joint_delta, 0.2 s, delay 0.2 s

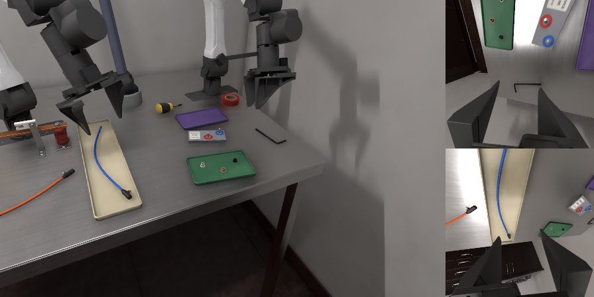R joints 31 -12 119 47 89 18, 296 -137 110, 36 25 -90, -26 95 15, 75. L joints 2 -6 118 47 84 71, 373 229 105, 36 -11 -93, -85 36 -38, 75. Camera 882 -234 425, -66 49 -57, 56 83 5

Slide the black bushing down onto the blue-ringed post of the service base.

R614571449454502418500 L575599387521518299500
